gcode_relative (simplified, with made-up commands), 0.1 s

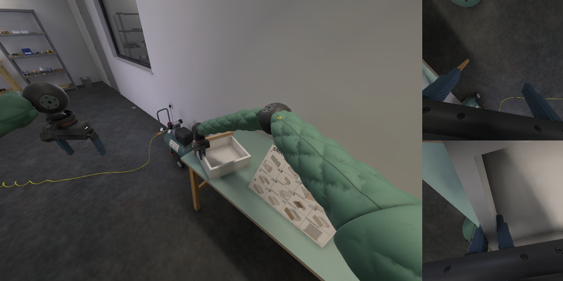R 876 58 71, -23 -10 -97, 40 -92 0, 15. L 561 469 422, 0 0 -100, 0 100 0, 110. Base. Camera 153 7 802, 78 -1 -63, 0 -100 0

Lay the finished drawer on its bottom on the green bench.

T1 G91 G1 X-0.1 Y0.3 Z-2.0 A0.0 B0.0 C0.0 S0.0
T2 G91 G1 X0.0 Y0.0 Z0.0 A0.0 B0.0 C0.0 S110.0
